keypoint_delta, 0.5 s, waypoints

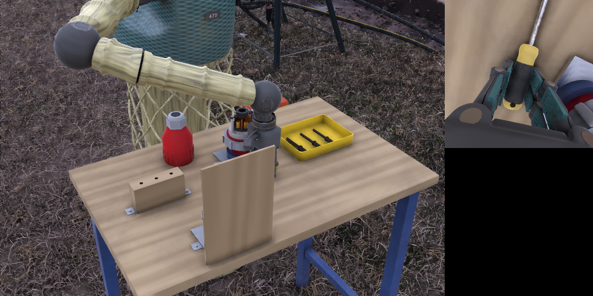R 95 892 1252, 0 100 -1, -59 1 81, 30. Base. Camera 913, -1 54 84, 100 2 0

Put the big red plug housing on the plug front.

R500499500506500491493500510 B500500500
